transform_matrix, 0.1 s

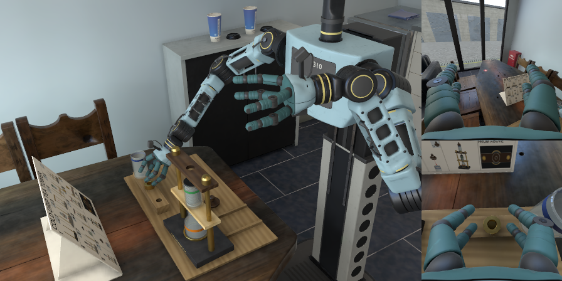R 568 -365 94, 74 -2 -68, -2 -100 0, 55, tips 19 -36 131, 19 35 131, -19 35 131, -19 -35 131. L 518 270 645, 93 -37 -7, -37 -93 2, 112, tips 19 66 131, 19 -66 131, -19 -66 131, -19 66 131. Base. Camera 900 886 992, -38 -77 -51, -88 47 -6
right matrix: 0.676 -0.024 0.736 0.568 -0.019 -1.000 -0.015 -0.365 0.737 -0.004 -0.676 0.094; gripper: 0.055; thumb: 0.019 -0.036 0.131; index: 0.019 0.035 0.131; middle: -0.019 0.035 0.131; ring: -0.019 -0.035 0.131
left matrix: 0.074 -0.369 0.926 0.518 -0.004 -0.929 -0.370 0.270 0.997 0.024 -0.070 0.645; gripper: 0.112; thumb: 0.019 0.066 0.131; index: 0.019 -0.066 0.131; middle: -0.019 -0.066 0.131; ring: -0.019 0.066 0.131
base: 0.000 0.000 0.000

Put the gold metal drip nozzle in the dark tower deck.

right matrix: 0.676 -0.024 0.736 0.570 -0.019 -1.000 -0.015 -0.364 0.737 -0.004 -0.676 0.089; middle: -0.019 0.036 0.131
